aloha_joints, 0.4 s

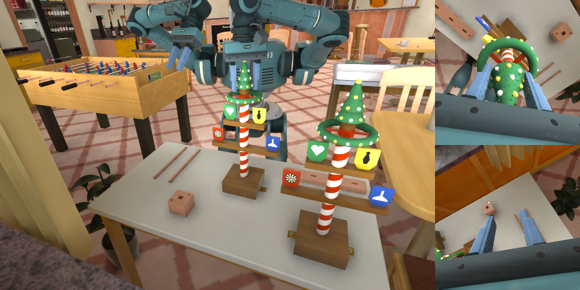R joints 147 45 -106 120 96 -100 -86, 411 -225 406, 56 -31 -77, -49 -87 0, 40. L joints 119 7 -91 65 -65 105 -100, 477 2 361, 0 0 -100, 32 -95 0, 50. Torso joints 282. Base. Camera 1142 64 550, -85 -19 -49, -19 98 -5
[2.074, 0.117, -1.580, 1.130, -1.131, 1.824, -1.747, 0.45, 2.560, 0.792, -1.847, 2.086, 1.680, -1.738, -1.493, 0.36, 0.282, 0.000, 0.000, 0.000]

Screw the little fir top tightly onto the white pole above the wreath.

[2.075, 0.117, -1.583, 1.130, -1.129, 1.823, -1.719, 0.41, 2.560, 0.792, -1.847, 2.086, 1.680, -1.738, -1.493, 0.36, 0.282, 0.000, 0.000, 0.000]
